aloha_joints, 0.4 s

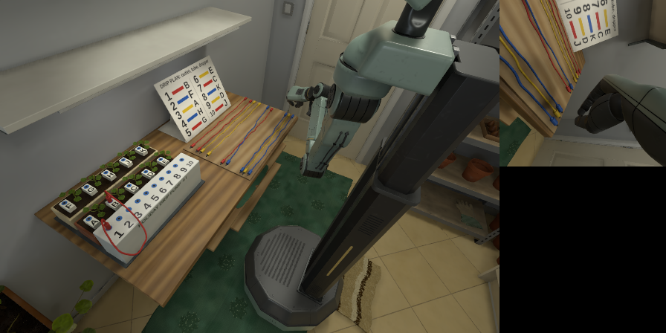R joints 71 12 118 28 -82 -73, 356 -511 911, 8 -61 -79, 99 0 11, 0, tips 20 45 149, 22 67 150, 8 52 90, -13 48 80. Torso joints 571. Base. Camera 76 675 1613, 27 -64 -72, -88 -47 9
[1.235, 0.216, 2.068, 0.488, -1.424, -1.273, 0.00, 0.020, 0.045, 0.149, 0.022, 0.067, 0.150, 0.008, 0.052, 0.090, -0.013, 0.048, 0.080, 0.571, 0.000, 0.000, 0.000]

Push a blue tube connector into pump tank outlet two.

[1.227, 0.138, 1.978, 0.492, -1.265, -1.341, 0.00, 0.020, 0.045, 0.149, 0.022, 0.067, 0.150, 0.008, 0.052, 0.090, -0.013, 0.048, 0.079, 0.571, 0.000, 0.000, 0.000]
